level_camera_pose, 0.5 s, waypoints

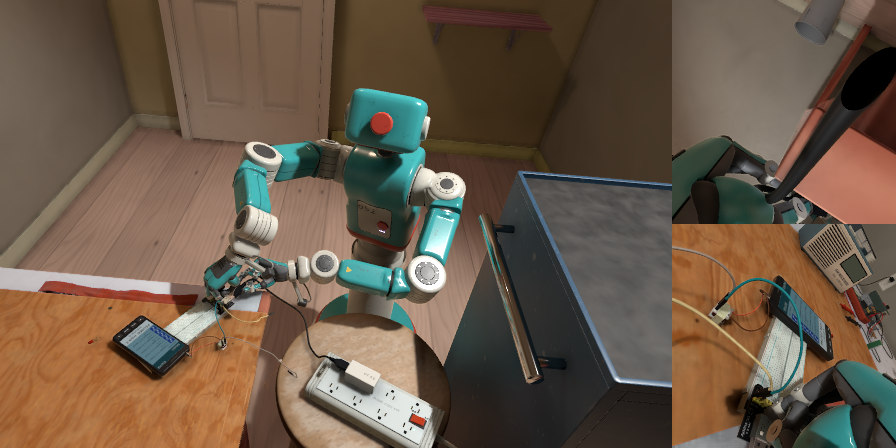R -170 653 550, 0 100 0, -84 0 -55, 0, tips 14 29 54, 11 34 83, 4 29 49, -7 27 44, -14 26 39. L -139 661 589, -69 -2 -73, 72 -10 -68, 0, tips 9 -25 82, 15 -29 81, 5 -41 84, -7 -27 39, -14 -27 35. Camera 1426, 4 64 77, 100 -6 0
R458663387500600500416500445000t500500500i500500500m500500500r500500500l500500500 L465665397431498427572490432000t500500500i500500500m500500500r500500500l500500500

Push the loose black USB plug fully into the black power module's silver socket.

R459663388500600500416500445000i502491497l500500501 L465665396431498427573490432000t501490497i499501499m499508497
